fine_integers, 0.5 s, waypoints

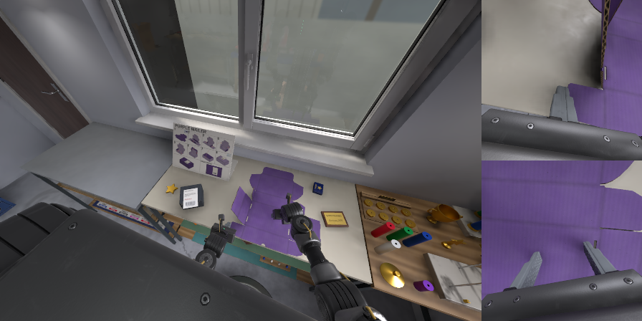R 532 -42 17, 30 12 -95, 37 -93 0, 75. L 386 201 16, 67 7 -74, 7 -100 -4, 0. Base. Camera 119 29 864, 62 24 -74, 36 -93 0
53219,-4181,1718,-29863,-5720,-4947,7495,38604,20103,1570,-28741,-764,-11107,0,0,0,0

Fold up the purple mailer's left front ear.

53048,-4345,530,-29940,-5651,-4756,7501,38853,19328,3886,-28842,-716,-11058,0,0,0,0
